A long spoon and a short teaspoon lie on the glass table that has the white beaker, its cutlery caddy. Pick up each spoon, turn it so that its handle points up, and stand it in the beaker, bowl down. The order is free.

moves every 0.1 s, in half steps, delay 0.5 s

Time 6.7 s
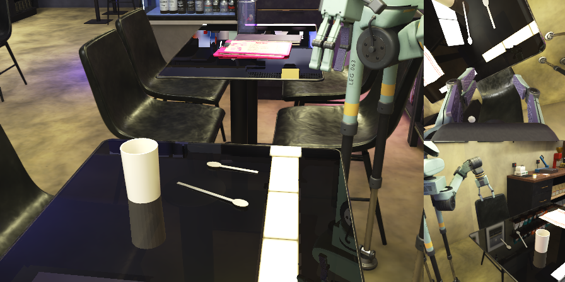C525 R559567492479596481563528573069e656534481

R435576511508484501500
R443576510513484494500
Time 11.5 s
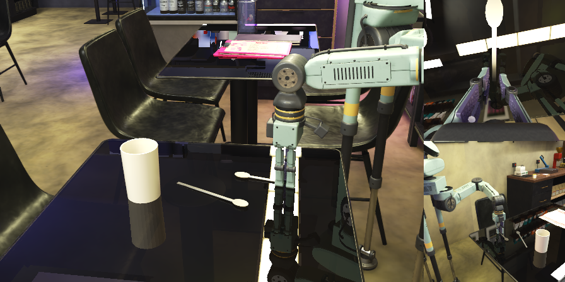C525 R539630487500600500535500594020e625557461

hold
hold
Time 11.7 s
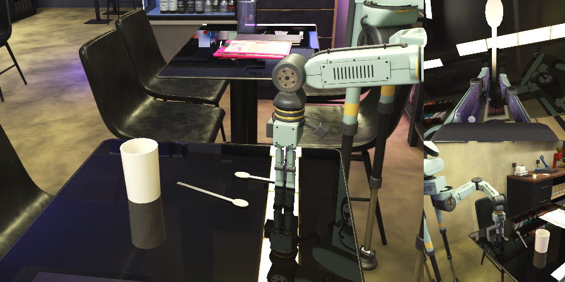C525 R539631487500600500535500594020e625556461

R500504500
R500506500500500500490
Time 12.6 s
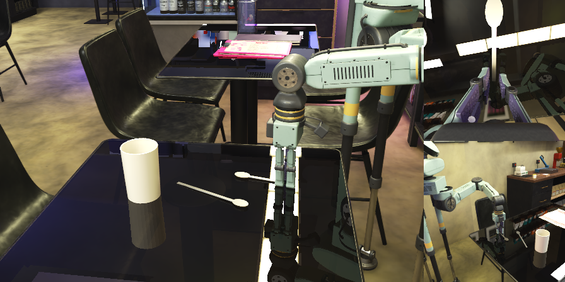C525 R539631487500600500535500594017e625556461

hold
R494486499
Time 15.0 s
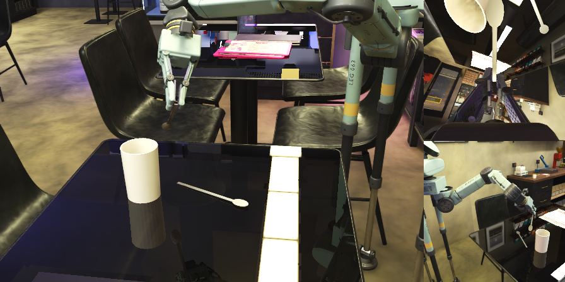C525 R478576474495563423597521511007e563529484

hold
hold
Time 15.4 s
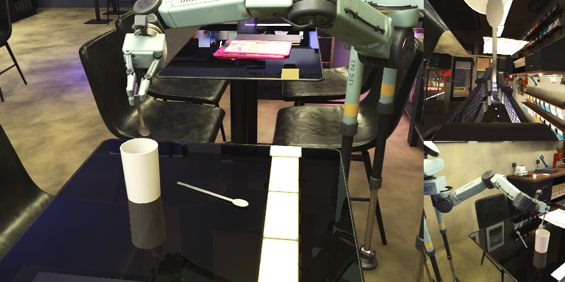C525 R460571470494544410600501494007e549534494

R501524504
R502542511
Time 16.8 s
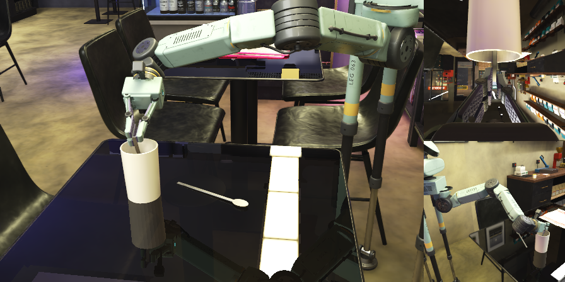C525 R458595475493542409600500492007e542546495

hold
hold
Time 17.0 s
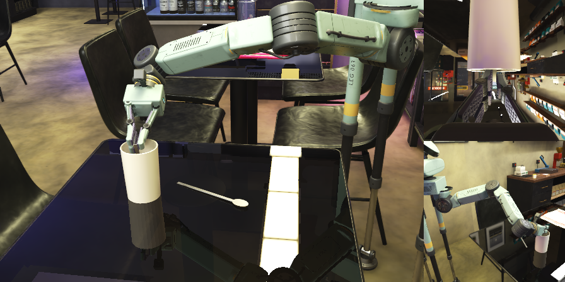C525 R458601476493542409600500492007e541548495

hold
hold
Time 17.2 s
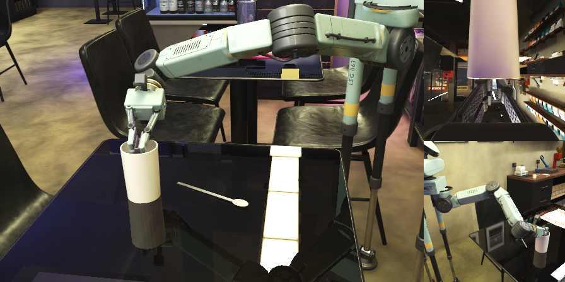C525 R458603476493542409600500492008e540550495

R503476509
R505452519502500502500
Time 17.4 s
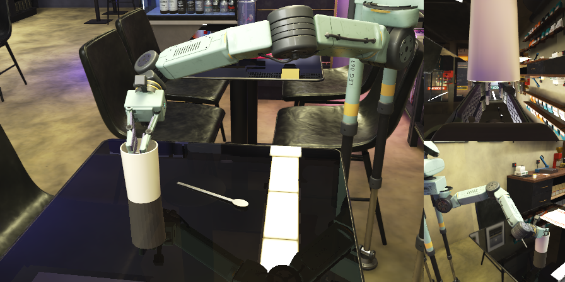C525 R458603476493542409600500492014e540550495

R510436526515500507500
R515438527532496514511e534456480
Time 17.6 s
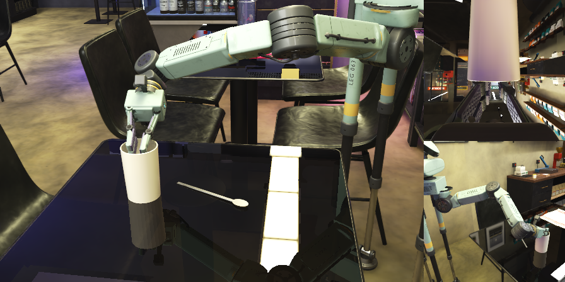C525 R458603476493542409600500492014e540550495

R517450519545492520500
R518472513553490524500
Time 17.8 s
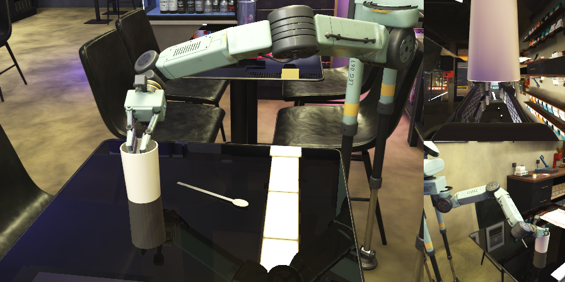C525 R458603476493542409600500492014e540550495

R519488507557488524500
R519498507555486522500
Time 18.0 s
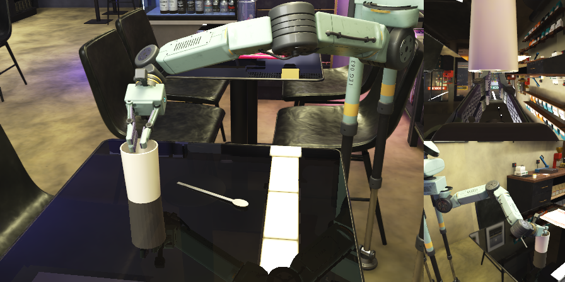C525 R459598478493542409600501492014e541547495

R519506505555484520500e547520454
R522514504557482520500
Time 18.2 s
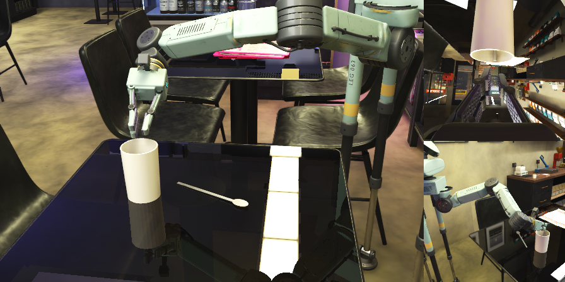C525 R460592481491551414600506494014e545543493

R526526503553476520500
R531540506546468516500
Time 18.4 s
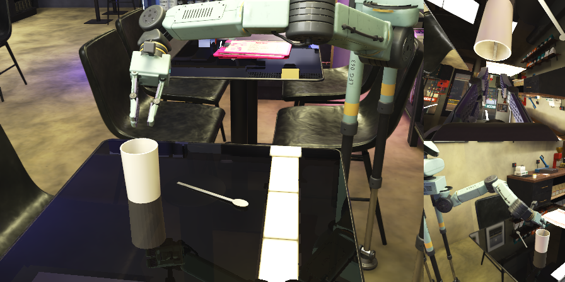C525 R461589482490562422599513497023e550541489

R539566509534456516500
R543584510524448512500e536552468
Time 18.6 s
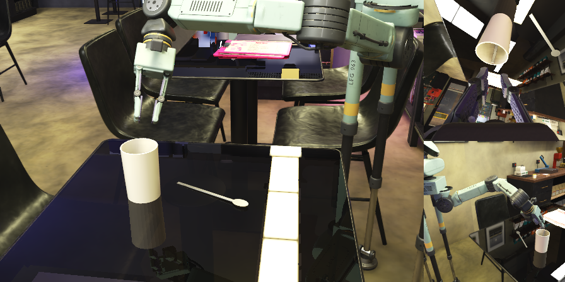C525 R464588484486578439597523508025e555543483

R541590509526448501500e524552478
R536588504532452492500e513556486
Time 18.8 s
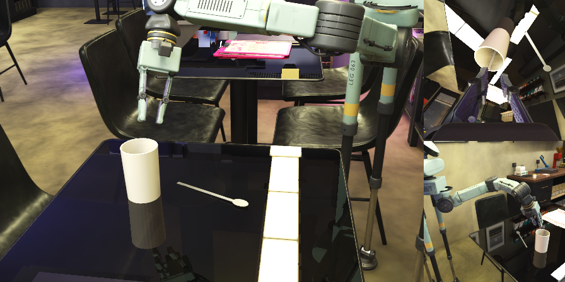C525 R466589484483588456594527519025e560546478

R528588501535458484500e503562492
R524586500534466480500e494562499
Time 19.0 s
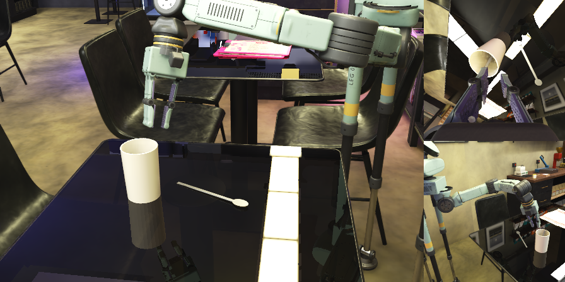C525 R470593485482594470589529535025e565551473

R518572503523482486500e498548500
R512554502512494492500e504534499
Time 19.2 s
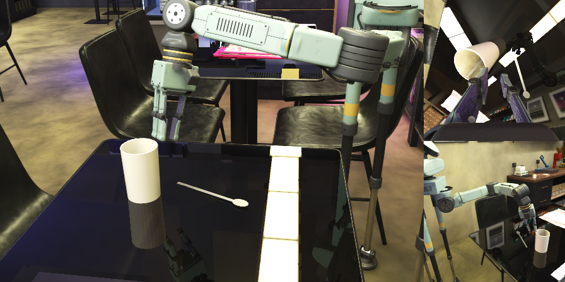C525 R473599486482595474582529548025e569557470

R506526501e501514496
hold
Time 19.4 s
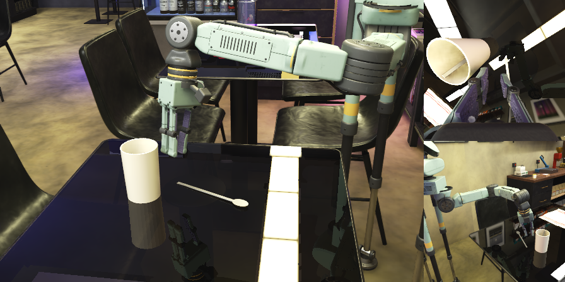C525 R478611486488598483569520570025e570563468

hold
hold
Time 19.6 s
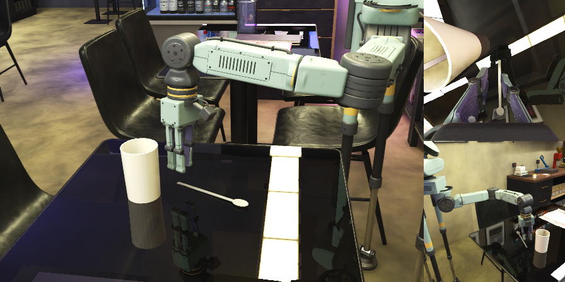C525 R481620486497600495560506580025e570569468

R498500500500500500496
R498506500
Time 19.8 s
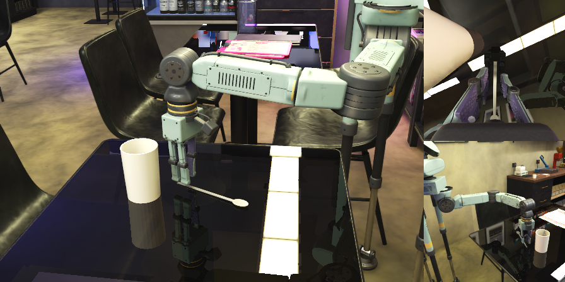C525 R482625487500600499558501581025e570573468

R500510500
R500512502
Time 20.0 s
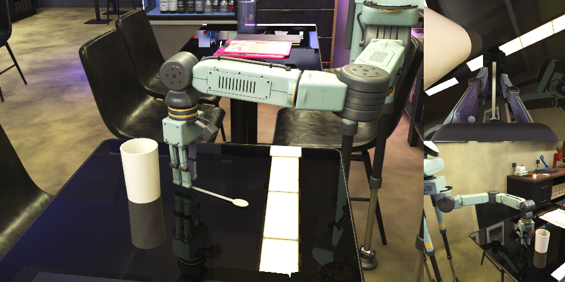C525 R482628487500600500558500581025e570574468

R500510502500502500500
R500510500
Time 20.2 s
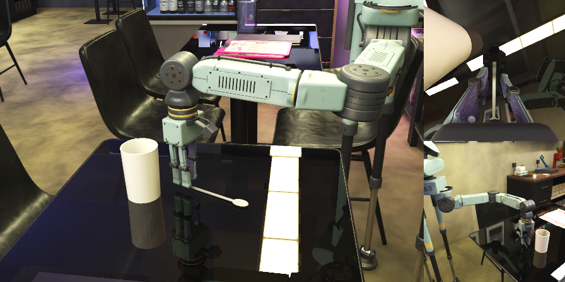C525 R482627487500600500558500581025e570574468

R500510500
R500510500
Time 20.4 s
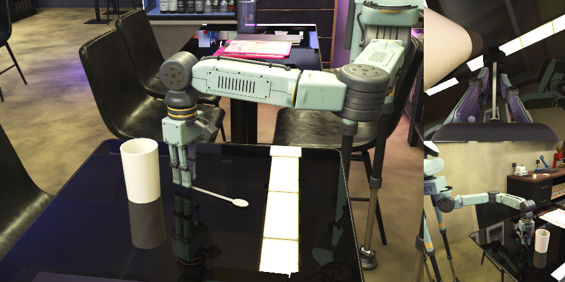C525 R482628487500600500558500582021e570574468

R500510500
R500500500
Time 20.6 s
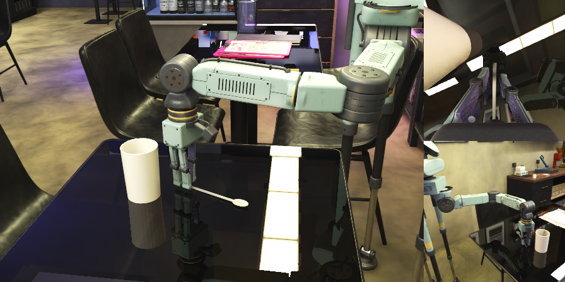C525 R482629487500600500558500582021e570575468

hold
hold
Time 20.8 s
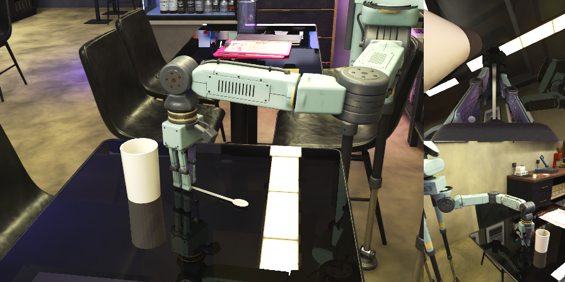C525 R482630487500600500559500581021e570575468

hold
hold
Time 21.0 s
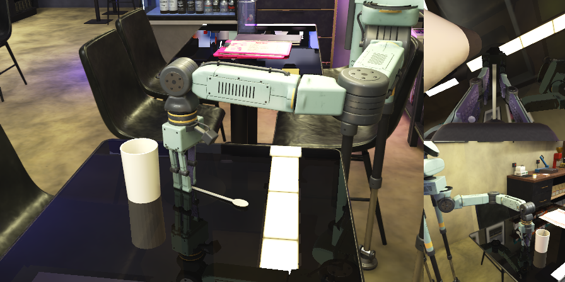C525 R482631487500600500559500581021e570576468

hold
R500504500
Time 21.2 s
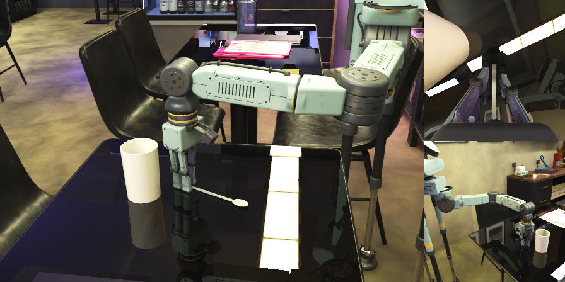C525 R482631487500600500559500581021e570576468

R500506500500500500480
R500508500
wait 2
R500508500
hold
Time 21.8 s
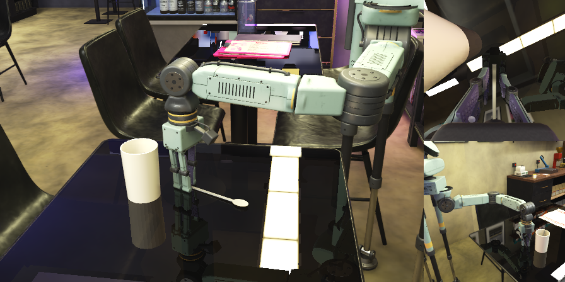C525 R482631487500600500559500581020e570576468

hold
R498484500
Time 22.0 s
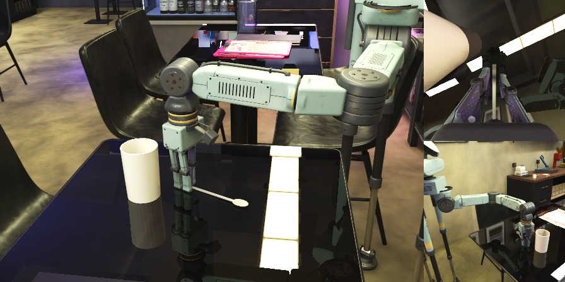C525 R482631487500600500559500581015e570576468

R498456502504502503500
R494424501511506506500
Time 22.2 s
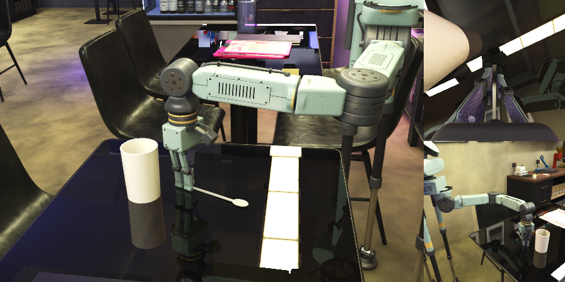C525 R482631487500600500559500581008e570576468

R490406500520510512500e509474494
R486402500528514515500
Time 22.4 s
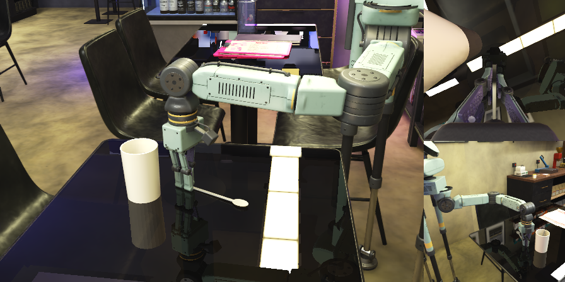C525 R482631487500600500559500581008e570576468

R486406501529514517500
R482410501529516517500
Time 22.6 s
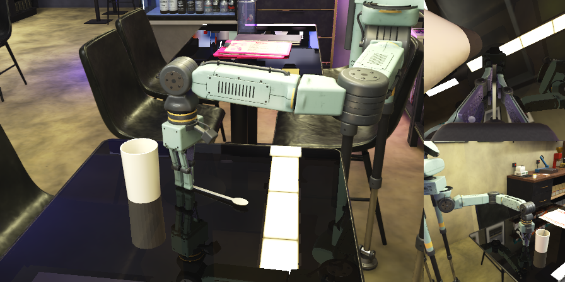C525 R482629487500600500559500581007e570576468

R479412502529516519500e497486504
R477418504527514519500e491486504
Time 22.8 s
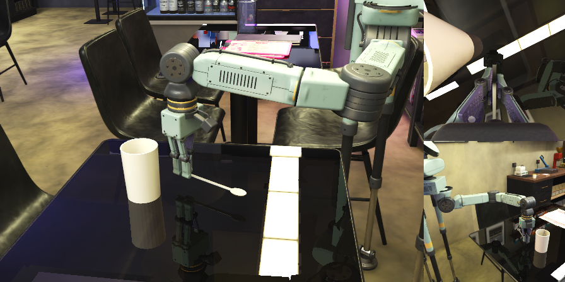C525 R481620487497600506561497579007e571574467

R475416504527514521500e491490506
R475426506526514523500e489496506
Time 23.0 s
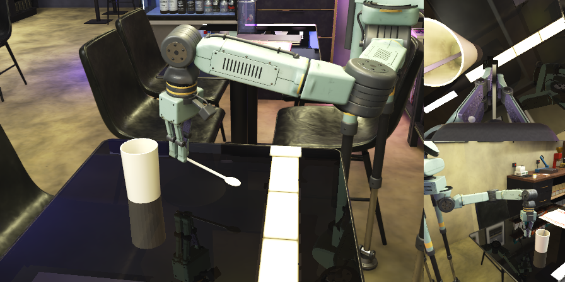C525 R480612487493599514564494576007e572571467

R475430506528514523500
R473436505528512523500
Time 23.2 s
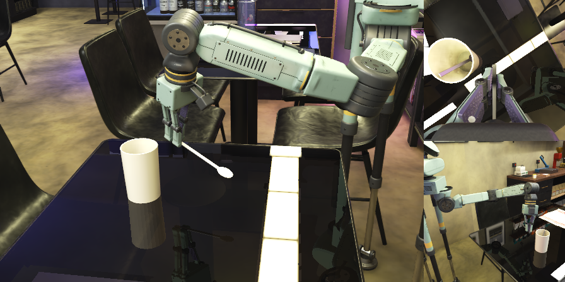C525 R478602487488596525569490572007e572571467

R472440507526512523500
R472446507526512525500
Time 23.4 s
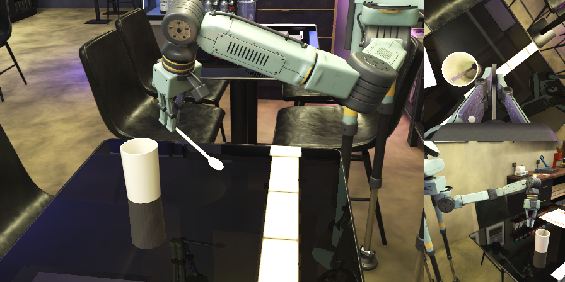C525 R475591488481591538574488566007e571569467

R472448507526510527500
R473458505526508527500
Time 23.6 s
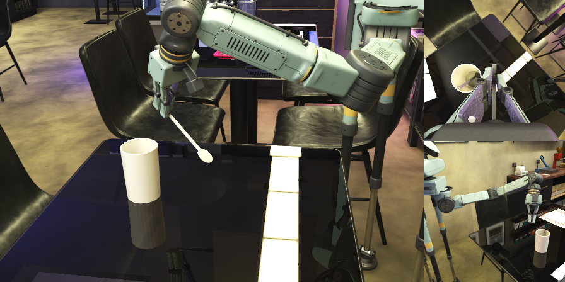C525 R473585488477586545578488562007e569568468

R475464506526510527500
R475472506524508527500e486518508
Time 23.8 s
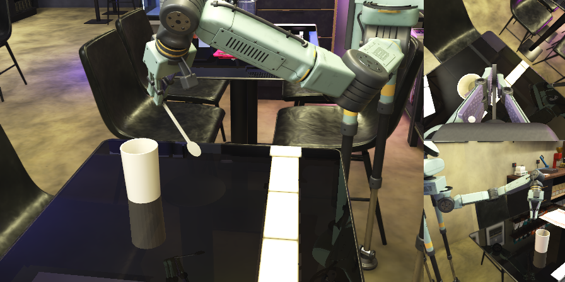C525 R470576489472577557582489556007e567568469

R477478506522506524500e493520507
R481488505517504519500
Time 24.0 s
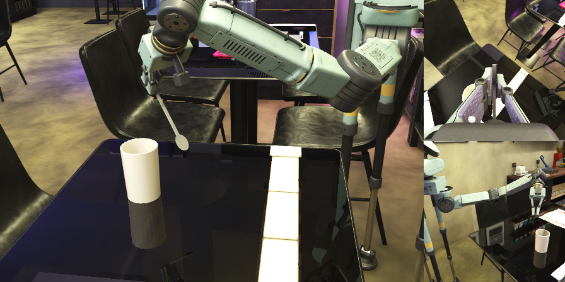C525 R467570489468569565586492551007e565569471

R483496503512504514500
R489500504
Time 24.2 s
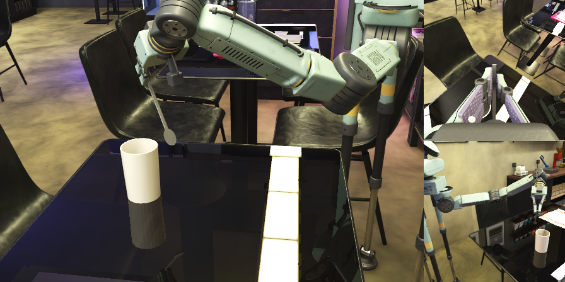C525 R464566490464559572588496548007e563571472

R495500503502500502500
R500500500
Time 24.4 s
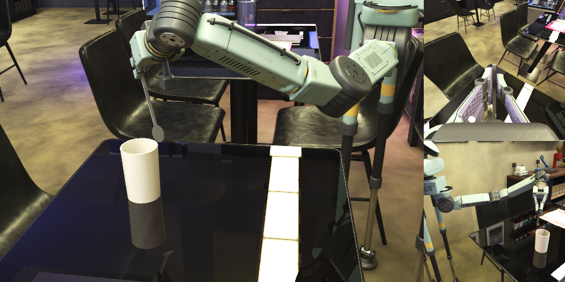C525 R461563491461549578589501545007e561572473

hold
R500504500
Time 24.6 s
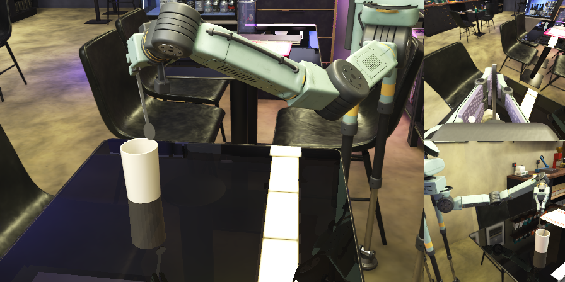C525 R459562491459542581590504543007e560574473

R502522498
R503542496
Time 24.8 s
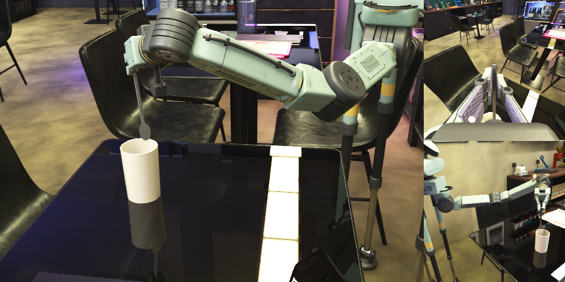C525 R458562491459540582590505543007e559575474

R503560492
R503568494
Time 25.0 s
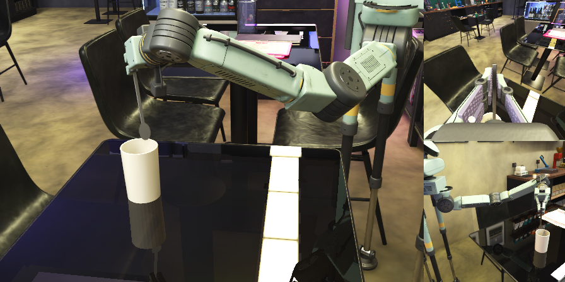C525 R458562491458539582590505543007e559576474

R503570494e513538496
R503570492e511536498
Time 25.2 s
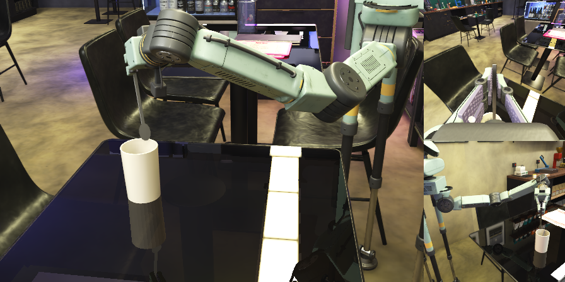C525 R458563491459540582590505543007e559576474

R502564490e510530500
R499558494
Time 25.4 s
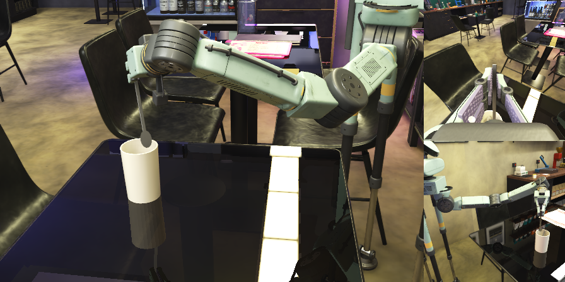C525 R459567491458540582590505543007e560579474

R497548493
R497534495
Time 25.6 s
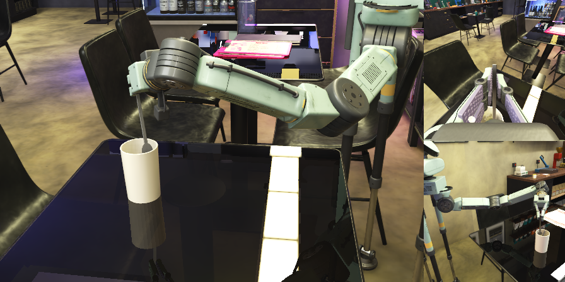C525 R459575490458539582590505543007e561584474

R499526496
R498518498500500500510
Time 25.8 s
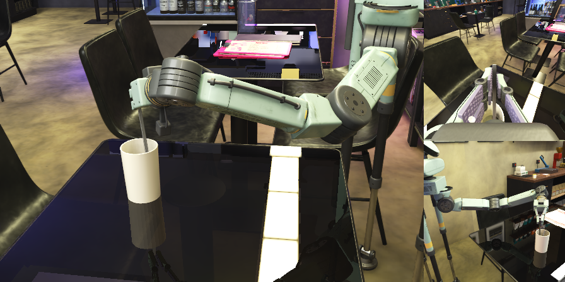C525 R459583489459539582590505543007e563588473

R500510498500500500506
hold
